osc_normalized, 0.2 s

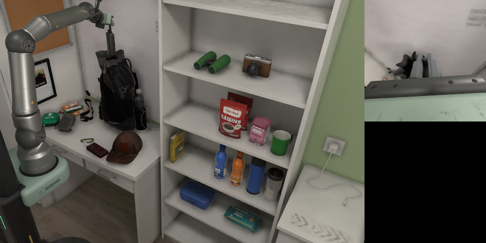R 655 83 726, 86 20 -46, 23 -97 0, 9. Base. Camera -525 -1093 1162, 72 44 -54, 53 -84 3

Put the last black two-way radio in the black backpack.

[0.177, 0.201, -0.005, 0.006, -0.057, 0.036, 0.88, 0.000, 0.000, 0.000]
